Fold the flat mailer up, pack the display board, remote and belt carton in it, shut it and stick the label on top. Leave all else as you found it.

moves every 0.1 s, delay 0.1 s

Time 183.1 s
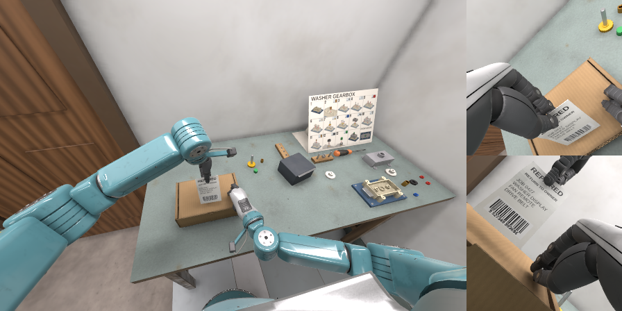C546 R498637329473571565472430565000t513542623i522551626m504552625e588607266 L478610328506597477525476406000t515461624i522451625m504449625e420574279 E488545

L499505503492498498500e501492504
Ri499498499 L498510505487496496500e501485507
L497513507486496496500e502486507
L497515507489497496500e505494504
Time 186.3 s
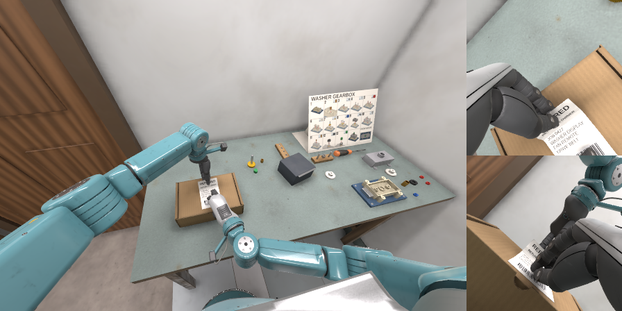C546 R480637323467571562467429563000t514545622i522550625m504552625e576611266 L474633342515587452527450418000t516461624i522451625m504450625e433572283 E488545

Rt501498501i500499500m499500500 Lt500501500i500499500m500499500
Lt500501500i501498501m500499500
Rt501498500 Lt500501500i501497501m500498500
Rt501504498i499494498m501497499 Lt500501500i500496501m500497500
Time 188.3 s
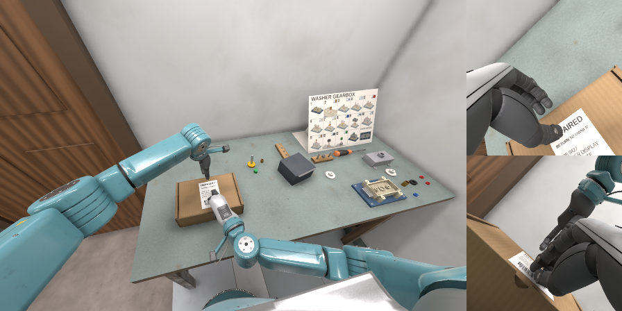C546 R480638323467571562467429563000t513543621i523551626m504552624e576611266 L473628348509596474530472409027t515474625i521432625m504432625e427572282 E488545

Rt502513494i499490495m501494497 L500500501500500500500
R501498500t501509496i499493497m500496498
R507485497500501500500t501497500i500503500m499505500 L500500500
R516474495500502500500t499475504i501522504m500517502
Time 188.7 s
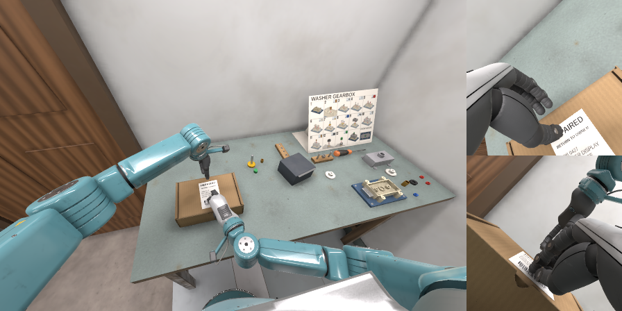C546 R481637323467571562467430563000t513546620i524548624m504551624e578611266 L473628348509596474530472409027t515474625i521432625m504432625e427572282 E488545

R530475497498502499500t500461503i501537503m500528501
R542482502496502498500t500466502i500528501m500528500 L501501499501500501500t500501500i500499500m500499500
R549487505496501498500t501481499i499519498m500517499 L502504492507499503500e490504496
R550488506496501498500t501494499i497508498m500508499 L504506484513498505500e483509492
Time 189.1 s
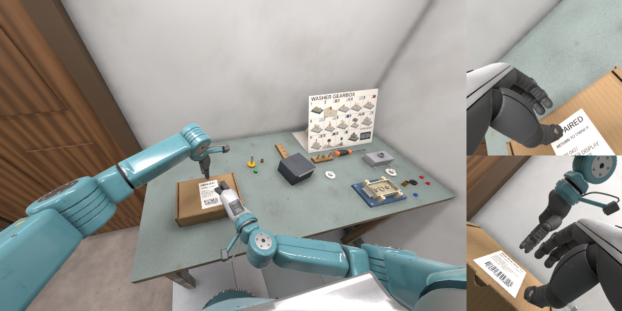C546 R492628322470573561467432566051t513513624i525579628m504578626e588607266 L473628348508596474530473409028t515475625i521432625m504432625e427572282 E488545

R550488505495501498500t501499500i498504499 L505507479514498505500
R550488505495502498500i498500500 L505508479513499504500
R550489506496502498500 L505510483510500503500
R546490506496501498500t500501501i499499500 L504512486508500502500
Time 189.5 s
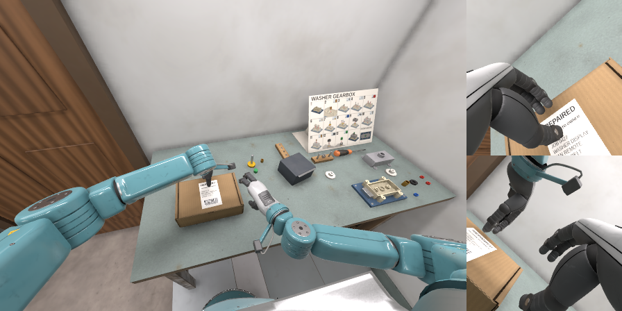C546 R517622324473579555466438571065t514507624i522587626m504586625e612589266 L475632340501600496533495406029t515475625i521431625m504431625e420578278 E488545

R529493504 L502515492506500502500
R510497501499501499500t501501500i499499499 L500517497503500502500
Rt501501500 L500511500501500501500
hold
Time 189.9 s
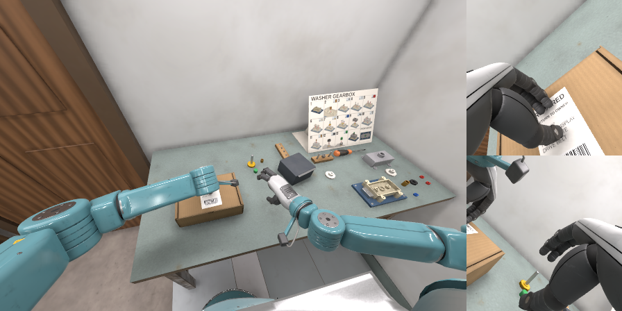C546 R527620326475581553466441574063t515508624i521585626m504586625e618582266 L476637338499600503533503406029t514476624i521431625m504431625e421581276 E488545

hold
Lt502500500
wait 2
R499501502 L499506499t503500500
hold
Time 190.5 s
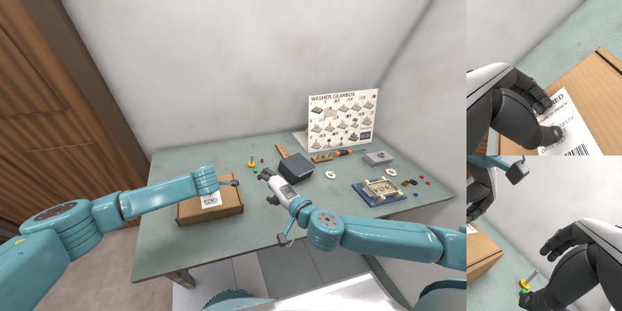C546 R527620326475581553466441574062t515508624i521585625m504586625e618582266 L476637338499600503533503406029t514476624i521431625m504431625e421581276 E488545

Lt503500501
Li500499501m500499500
L499506500t504500501
L500501498
L501491493499500500500
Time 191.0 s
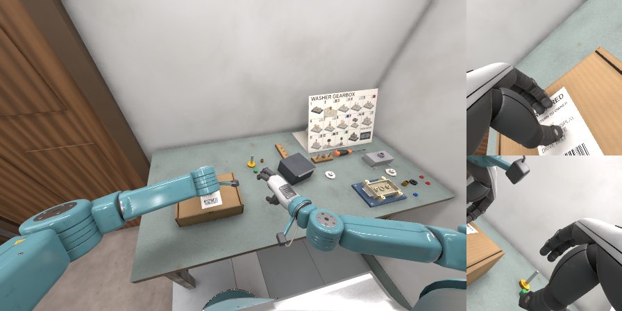C546 R527620326475581553466441574062t515508624i521585625m504586625e618582266 L476637338499600503533503406029t515475624i521431626m504430625e421581276 E488545

L503487486m500501500e494496500
L505493477t498500500e494500498
L505506477i500501499e497506495
L502516487501500501500e501509494
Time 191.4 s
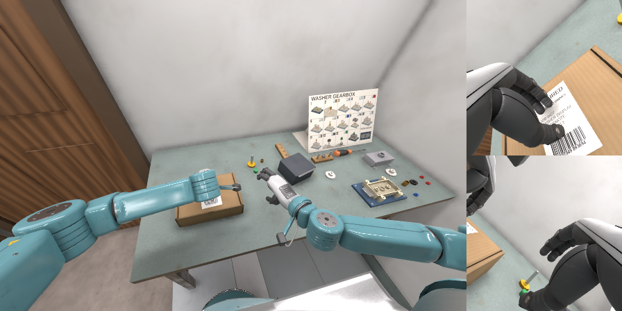C546 R527620326475581553466441574062t515508624i521585625m504586625e618582266 L477634330499600503533503406030t517475625i521430626m504431625e419581275 E488545

L501515496502500501500
hold
L499507499
Lt501502500
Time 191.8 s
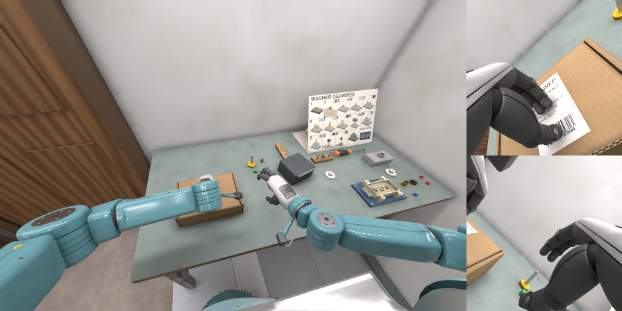C546 R527620326475581553466441573062t515508624i521585625m504586625e618582266 L478637328499600505533505406027t514474624i521431625m504431625e419583274 E488545

hold
Lt501503500
hold
L498496500t501503501
L496477499t501503501
L487465496500503500500t500508500i500493500m500493500
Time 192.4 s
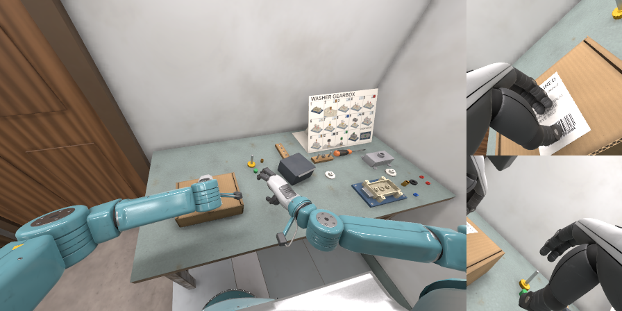C546 R527620326475581553466441574062t515508624i521585625m504586625e618582266 L477637328499600504533504406029t515475624i521431625m504431625e419583274 E488545

L472473489499506500500t500511500i500487500m500487500e464483493
R500500499 L459485486499509500500t500515500i500484500m500483500e453484484
L455493484499510500500t500515500i500485500m500485500e450486476
L455495483499510500500e451486470
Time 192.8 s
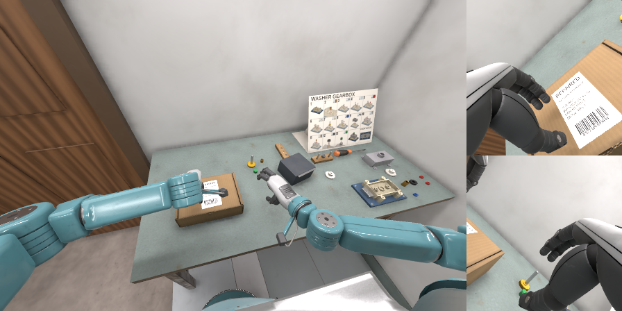C546 R527620326475581553466441574062t515508624i521585625m504586625e618582266 L467626324499600503525504403053t515487624i521419625m504419625e405577271 E488545

L455496483498510500500e454484466
L455496483498510500500e457482463
L455496483499510500500e460480460
L454496484499509500500
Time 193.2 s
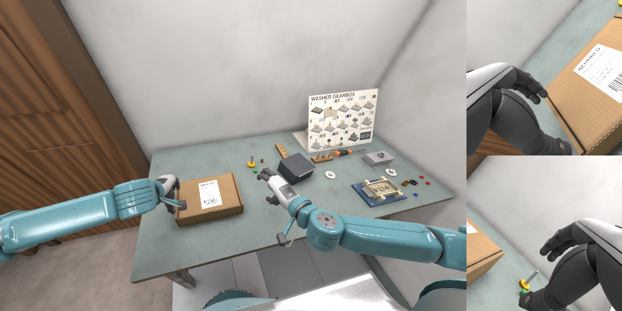C546 R527620326475581553466441574062t515508624i521585625m504586625e618582266 L447624316499600502511502401072t515497624i521410625m504410625e385570256 E488545

L454496483498509500500
L465496487498508499500
L483498494
hold
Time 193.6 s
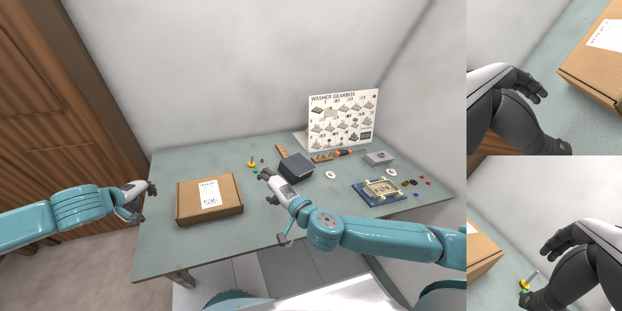C546 R527620326475581553466441574062t515508624i521585625m504586625e618582266 L429622309500600500496500400072t515497624i521410625m504410625e372561238 E488545

hold
hold
hold
hold
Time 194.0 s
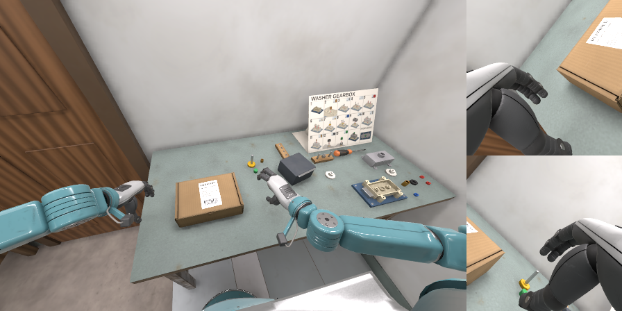C546 R527620326475581553466441574062t515508624i521585625m504586625e618582266 L429622309500600500496500400072t515497624i521410625m504410625e372561238 E488545

hold
hold
hold
hold
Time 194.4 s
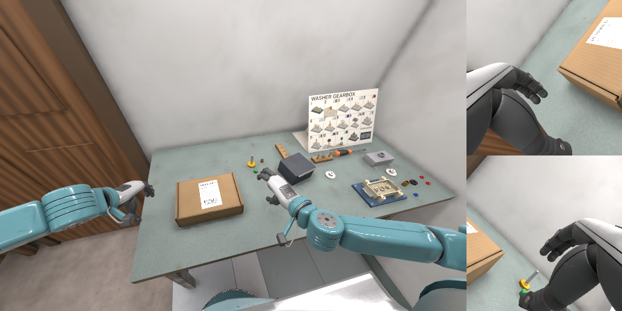C546 R527620326475581553466441574062t515508624i521585625m504586625e618582266 L429622309500600500496500400072t515497624i521410625m504410625e372561238 E488545

hold
hold
hold
hold
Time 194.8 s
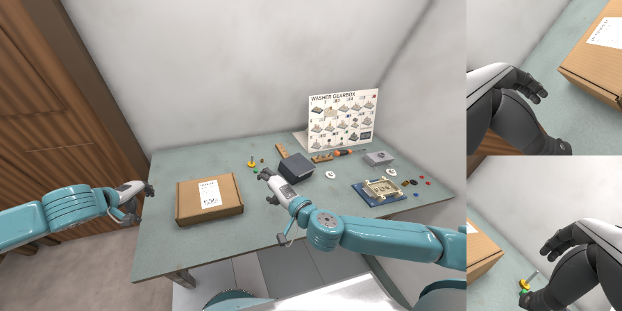C546 R527620326475581553466441574062t515508624i521585625m504586625e618582266 L429622309500600500496500400072t515497624i521410625m504410625e372561238 E488545

done
